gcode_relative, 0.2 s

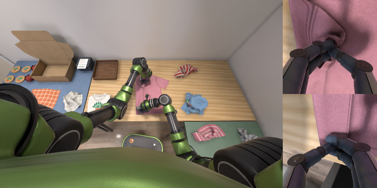R 346 58 33, -9 41 -91, 19 -89 -42, 0, tips 0 1 139, 12 1 144, -12 1 144. L 608 69 31, -4 17 -99, 17 -97 -17, 0, tips 0 5 144, 12 -2 145, -12 -4 147. Base. Head 9 63. Camera 96 10 813, 45 7 -89, 15 -99 0

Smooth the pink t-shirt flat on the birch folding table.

T1 M100 (thumb) 0.0 -13.5 6.5
T1 M100 (index) 0.0 10.9 5.5
T1 M100 (middle) 0.0 11.1 5.4
